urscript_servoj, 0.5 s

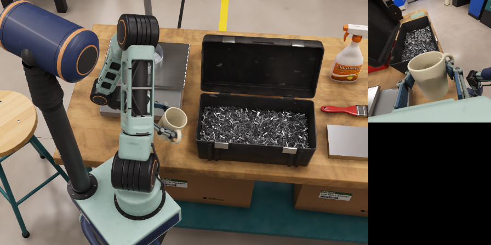R joints -43 40 33 132 -67 80 -4, 301 167 941, 59 -59 -55, -70 -71 0, 73. Torso joints 377. Camera -271 -617 2282, 36 47 -81, 78 -63 -2
servoj([-0.7419, 0.7004, 0.5773, 2.3045, -1.1751, 1.4004, -0.0666])
rq_move(120)
set_torso([0.377])

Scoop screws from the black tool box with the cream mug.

servoj([-0.3007, 0.3202, 0.6935, 2.3054, -0.9706, 1.0512, -0.6533])
rq_move(138)
